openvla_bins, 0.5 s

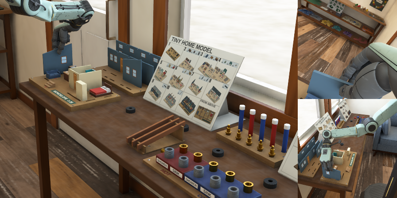R -431 -234 2268, -25 92 30, -58 -39 71, 1, tips 20 46 148, 30 67 150, 8 66 149, -13 51 68. Base. Camera 721, 2 -93 -36

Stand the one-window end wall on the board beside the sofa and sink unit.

128 133 130 128 129 126 0 127 127 128 128 128 128 128 128 128 128 129 128 128 128 128
